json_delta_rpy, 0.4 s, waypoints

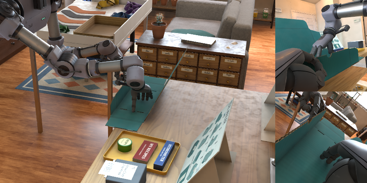R 603 -60 855, -2 4 -100, 0 100 4, 96, tips 16 -12 123, 26 106 124, 5 107 125, -16 106 122, -39 99 105. L 469 81 864, 10 -69 -72, -79 38 -47, 0, tips 33 -78 95, 26 -104 123, 5 -40 64, -11 -37 59, -27 -36 54. Base. Camera 1059 -1665 1781, -24 85 -46, 96 29 2

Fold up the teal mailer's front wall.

{"right": {"position": {"x": -3.4, "y": -0.8, "z": -10.0}, "rotation": {"roll": -1.0, "pitch": 0.8, "yaw": 0.3}, "thumb": {"thumb_x": -3.4, "thumb_y": 1.8, "thumb_z": 0.7}, "index": {"index_x": -0.2, "index_y": 0.0, "index_z": 0.0}, "middle": {"middle_x": 0.0, "middle_y": -2.3, "middle_z": 1.2}, "ring": {"ring_x": 0.0, "ring_y": -0.1, "ring_z": 0.0}, "little": {"little_x": -0.7, "little_y": 2.4, "little_z": -1.8}}, "left": {"position": {"x": 33.5, "y": 14.1, "z": 4.4}, "rotation": {"roll": 15.3, "pitch": 1.4, "yaw": -5.4}, "thumb": {"thumb_x": 0.0, "thumb_y": 0.0, "thumb_z": -0.1}, "index": {"index_x": 1.2, "index_y": -12.2, "index_z": -5.3}, "middle": {"middle_x": 0.0, "middle_y": 0.0, "middle_z": 0.2}, "ring": {"ring_x": 0.1, "ring_y": 0.0, "ring_z": -0.1}, "little": {"little_x": -0.1, "little_y": 0.0, "little_z": 0.8}}}
